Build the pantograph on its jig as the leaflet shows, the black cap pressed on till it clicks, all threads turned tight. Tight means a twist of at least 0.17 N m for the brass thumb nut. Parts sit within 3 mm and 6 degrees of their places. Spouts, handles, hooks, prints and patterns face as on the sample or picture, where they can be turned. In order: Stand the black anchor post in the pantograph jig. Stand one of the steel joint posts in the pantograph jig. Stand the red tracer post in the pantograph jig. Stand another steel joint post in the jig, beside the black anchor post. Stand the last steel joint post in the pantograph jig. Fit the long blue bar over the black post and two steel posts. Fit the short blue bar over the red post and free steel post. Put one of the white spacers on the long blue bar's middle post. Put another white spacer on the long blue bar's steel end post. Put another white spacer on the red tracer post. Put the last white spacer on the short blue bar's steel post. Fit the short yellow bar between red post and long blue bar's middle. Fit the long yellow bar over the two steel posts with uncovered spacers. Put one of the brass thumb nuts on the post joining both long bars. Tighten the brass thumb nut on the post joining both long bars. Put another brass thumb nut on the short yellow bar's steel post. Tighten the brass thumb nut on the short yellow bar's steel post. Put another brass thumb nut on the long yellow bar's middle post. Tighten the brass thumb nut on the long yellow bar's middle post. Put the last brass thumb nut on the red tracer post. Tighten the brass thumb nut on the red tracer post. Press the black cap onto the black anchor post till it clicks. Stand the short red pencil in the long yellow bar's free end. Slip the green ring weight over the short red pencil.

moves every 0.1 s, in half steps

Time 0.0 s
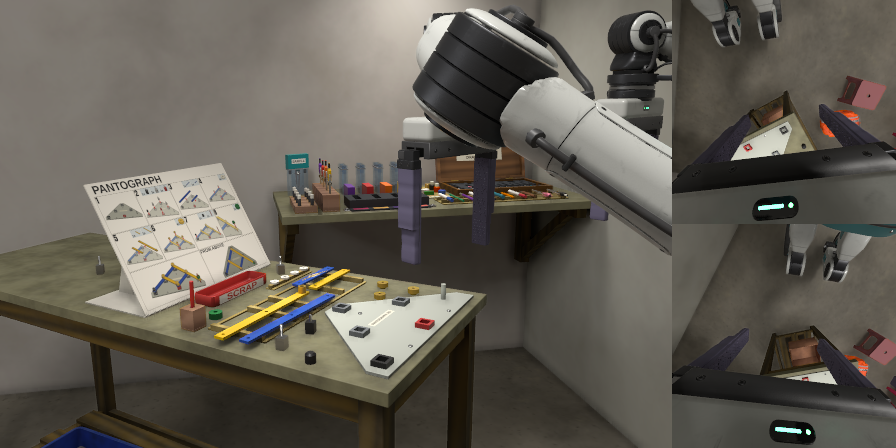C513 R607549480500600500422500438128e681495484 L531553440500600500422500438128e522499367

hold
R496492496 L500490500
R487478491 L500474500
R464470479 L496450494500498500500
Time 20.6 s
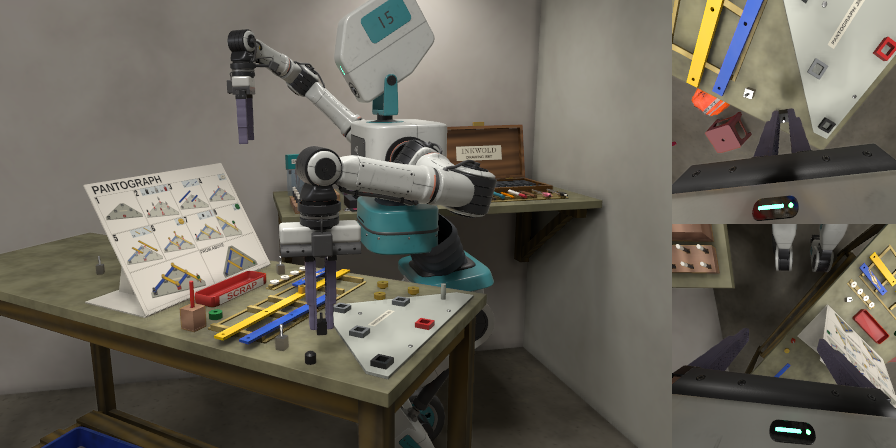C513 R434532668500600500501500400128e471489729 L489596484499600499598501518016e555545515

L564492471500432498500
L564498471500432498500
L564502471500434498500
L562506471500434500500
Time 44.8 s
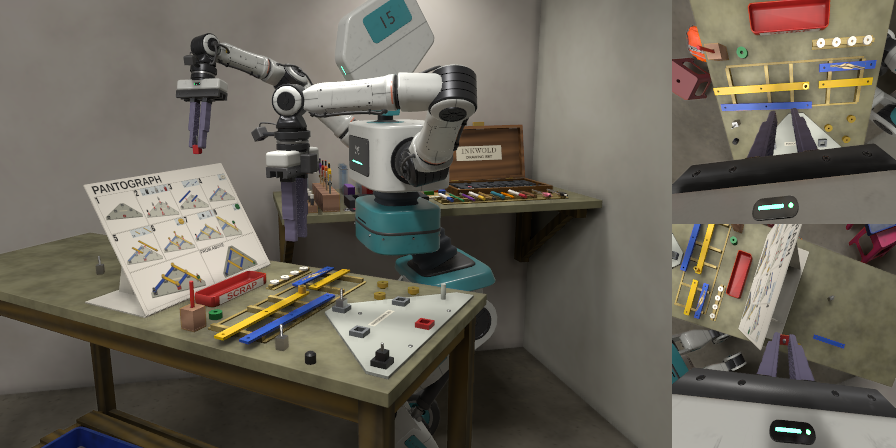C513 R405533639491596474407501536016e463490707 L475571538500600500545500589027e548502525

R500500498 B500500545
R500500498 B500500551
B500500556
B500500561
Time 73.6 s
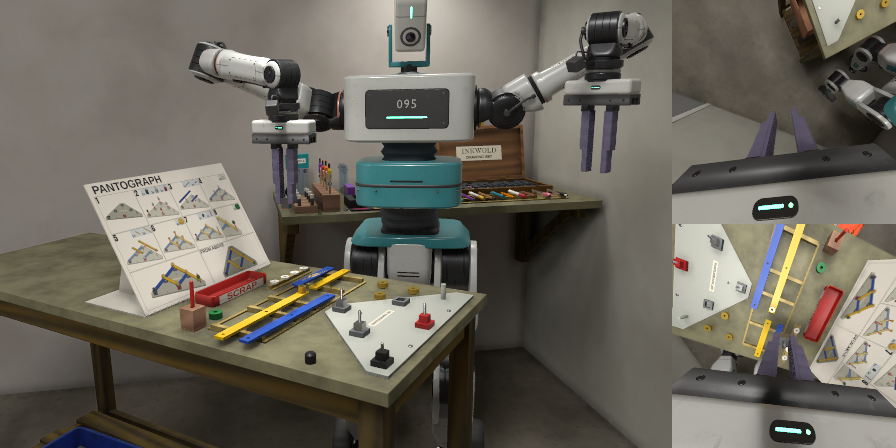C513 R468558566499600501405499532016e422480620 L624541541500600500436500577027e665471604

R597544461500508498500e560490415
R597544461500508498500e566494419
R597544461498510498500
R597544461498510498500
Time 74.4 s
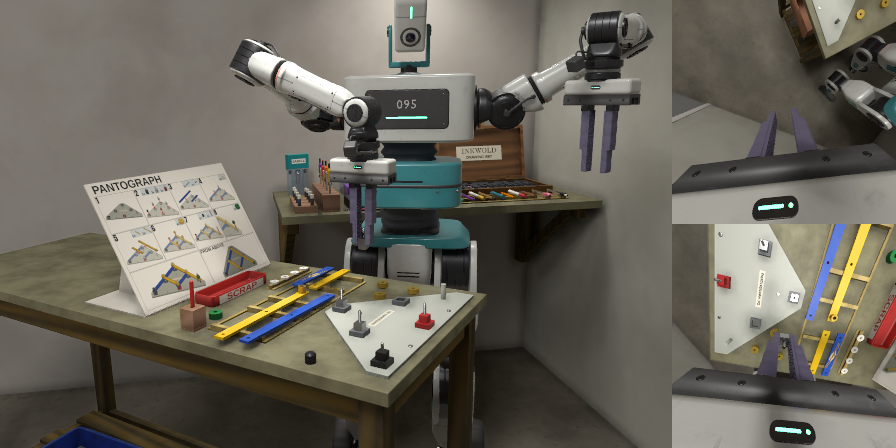C513 R511578549500600501412499547016e453484587 L624541541500600500436500577027e665472604

R588562465498508498500
R572570472498506498500
R551576480498504498500e558546472
R531568488498504498500
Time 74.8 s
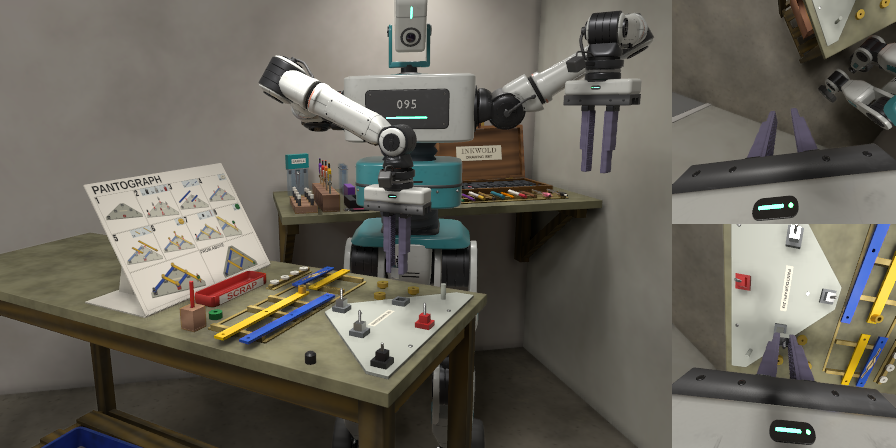C513 R526591543500600501414499551016e469494579 L624541541500600500436500577027e665471604

R514552495
R502532498
hold
hold
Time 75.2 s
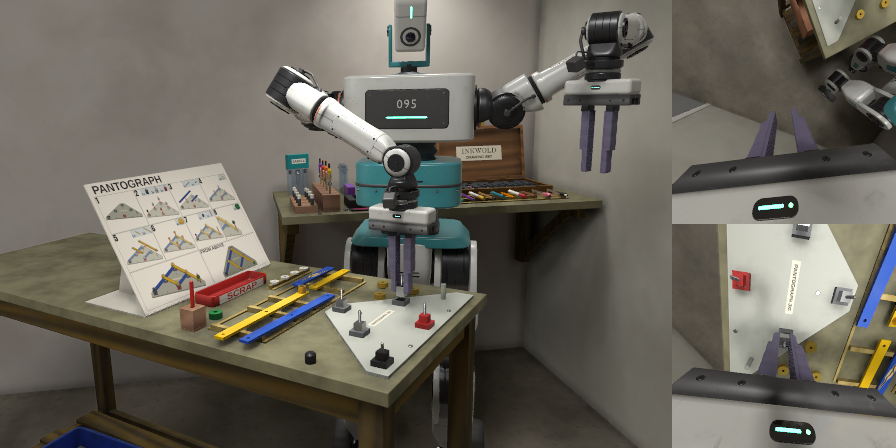C513 R528601542500600500415500552016e472498577 L624541541500600500436500577027e665471604

hold
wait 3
R500500500
R498504502
R498508504502500502500
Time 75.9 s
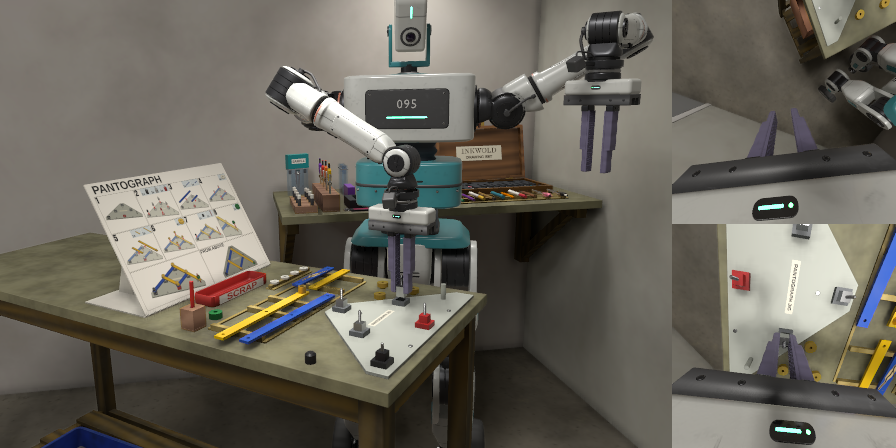C513 R528602543500600500415500552016e471498577 L624541541500600500436500577027e665471604

R498510504
R500512502
R500512500
R500510500
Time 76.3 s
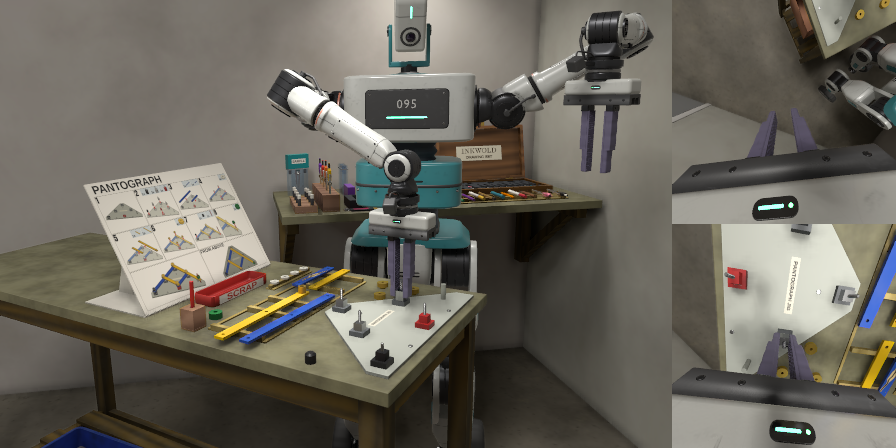C513 R528604543500600501415499552016e472500577 L624541541500600500436500577027e665471604

R500510500
R500510500
hold
R500502500
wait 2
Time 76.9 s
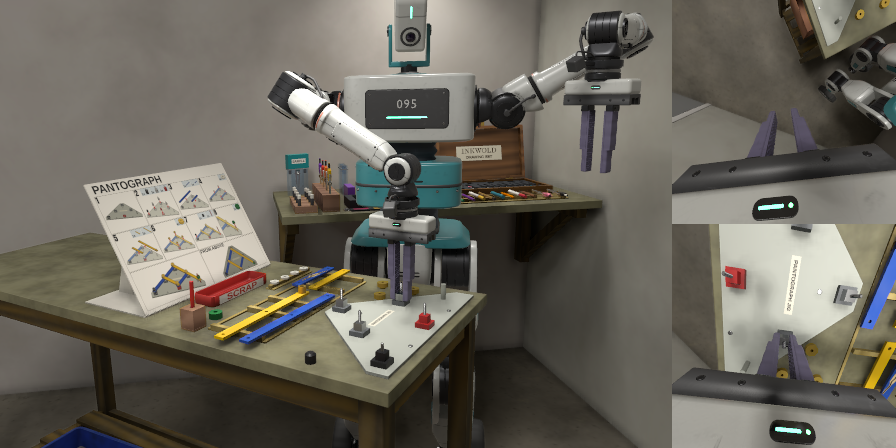C513 R528605543499600501415499552016e473501577 L624541541500600500436500577027e665471604

R500502500500500500511
hold
hold
hold
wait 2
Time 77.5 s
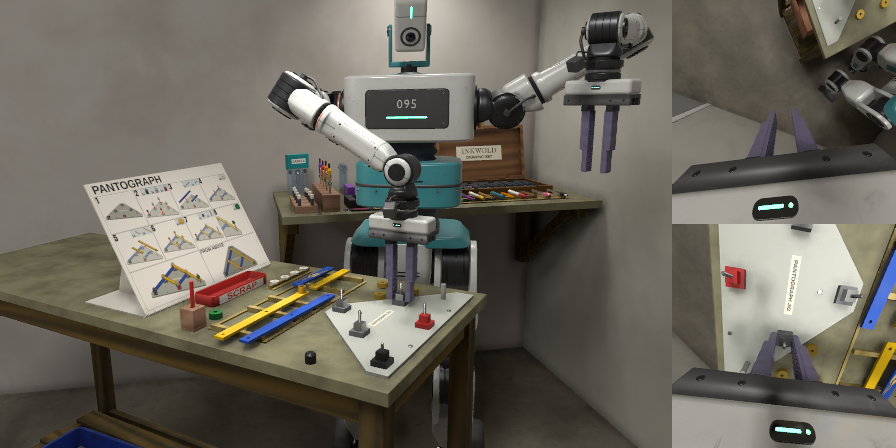C513 R528606543499600501415499552027e473501577 L624541541500600500436500577027e665472604

hold
hold
R500482500
R498462500
R486442497
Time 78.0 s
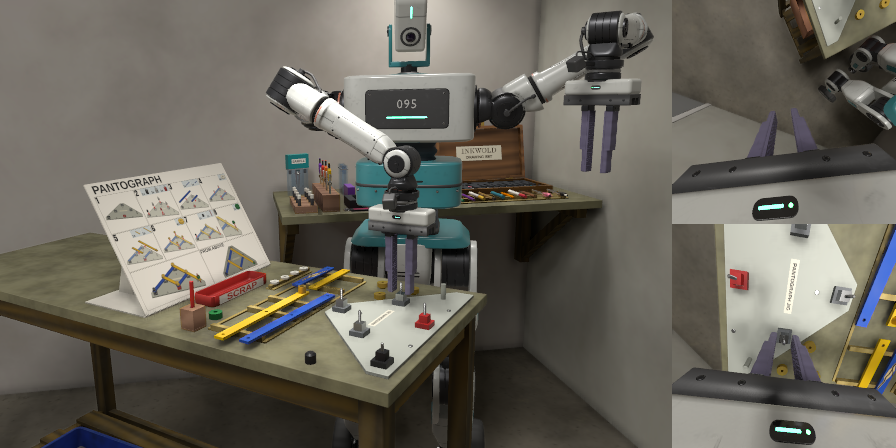C513 R528602543500600501415499552027e472499577 L624541541500600500436500577027e665471604

R470432496
R439446489
R409474485500502500503
R394492482
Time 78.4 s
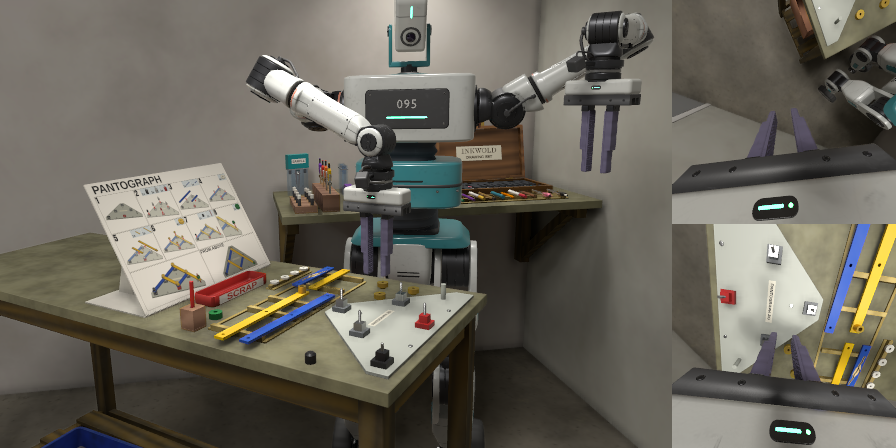C513 R515591541500600500415500552027e460492582 L624541541500600500436500577027e665472604

R392498482500502500505
R392504482500502500500
R394510482500502500500
R405524485500502500500e456512523
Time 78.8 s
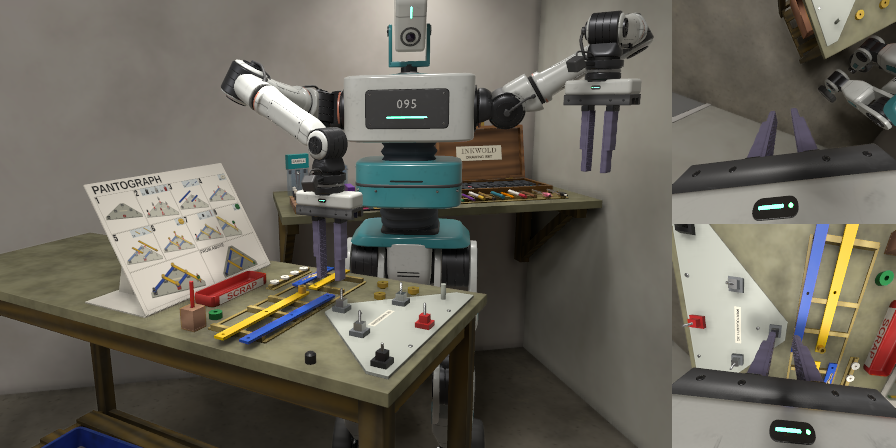C513 R492591537500600500416500554032e446494588 L624541541500600500436500577027e665472604

R419536486
R449540490
R480536496
R496522498
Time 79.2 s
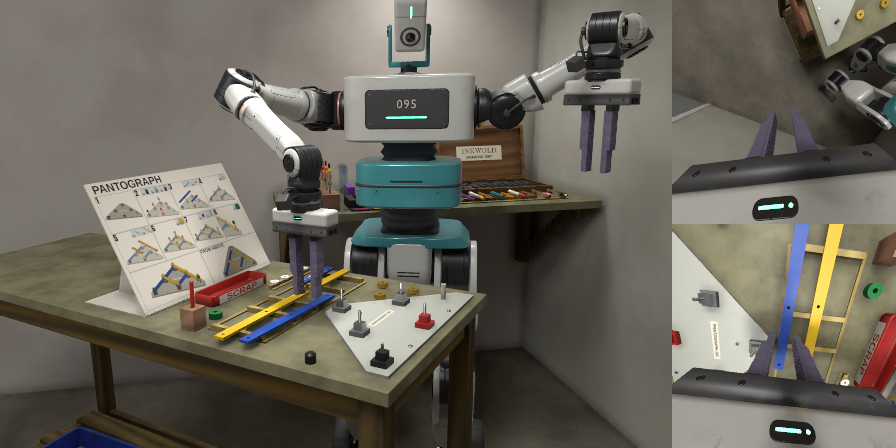C513 R480600535501600500416500554032e441498590 L624541541500600500436500577027e665472604

hold
R500502500
hold
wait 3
R500512500500502500500
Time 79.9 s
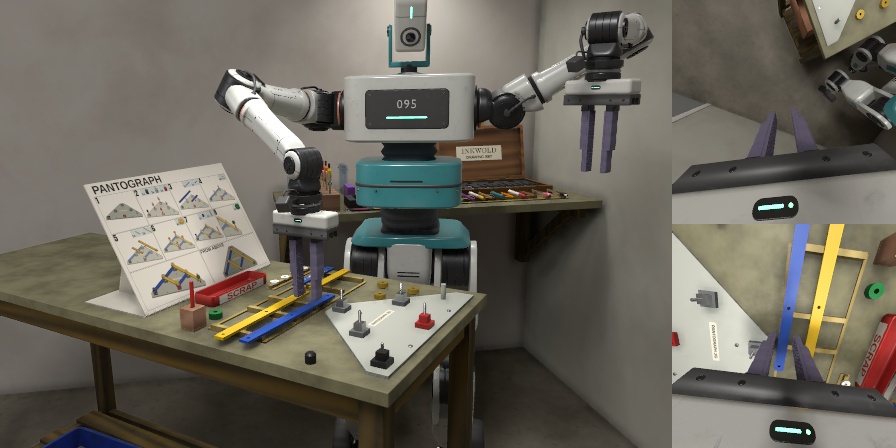C513 R480601535500600500416500554032e441499590 L624541541500600500436500577027e665472604

R500524502
R500532502500502500500
R500528500
R500518500
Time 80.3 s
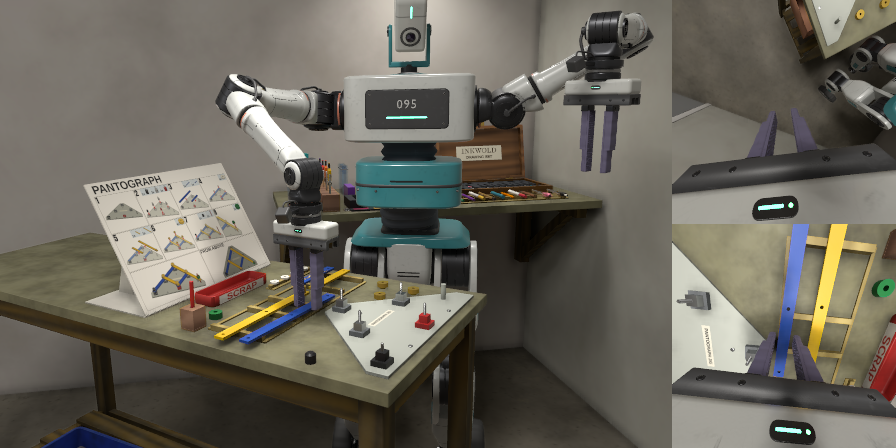C513 R480606535500600500417500555032e442502589 L624541541500600500436500577027e665472604

hold
hold
R500500500500500500468
hold
hold
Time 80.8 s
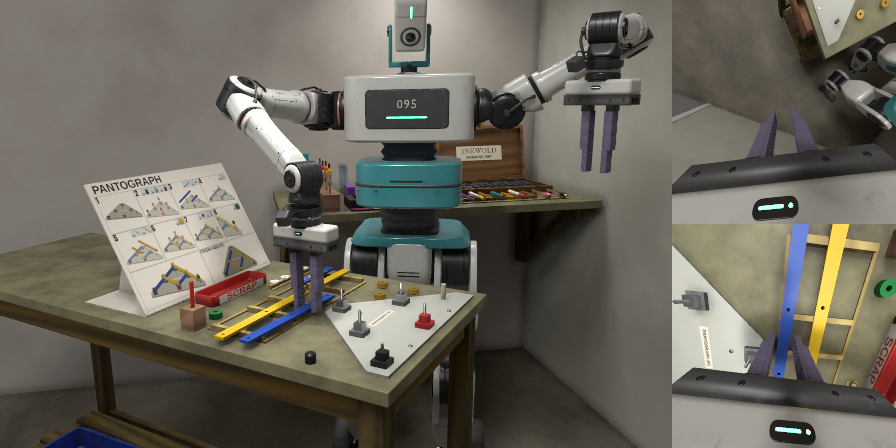C513 R480607535500600500417500555024e442502589 L624541541500600500436500577027e665472604

hold
hold
hold
R502484500
R502464500500498500500
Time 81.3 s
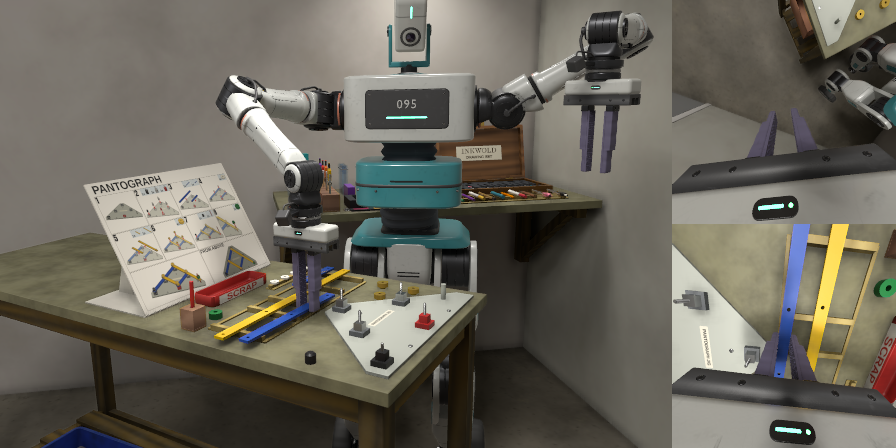C513 R480607535500600500417500555020e442502589 L624541541500600500436500577027e665472604

R510440493500490500500
R519426485500480500500
R538434469500460500500
R553456458500442500500
